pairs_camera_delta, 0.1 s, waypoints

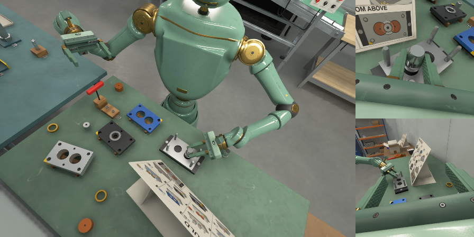R -304 -215 643, 62 73 -28, -73 41 -54, 110. L 57 145 787, -94 32 16, -20 -84 51, 29. Base. Camera 798, 14 -54 -83

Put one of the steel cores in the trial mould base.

R: position x=+0 y=+0 z=+0 | L: position x=+0 y=+1 z=+2 rotation rx=-0.3 ry=-0.6 rz=+0.2 grip=-29 | base forward=+0 left=+0 turn_left=+0.1
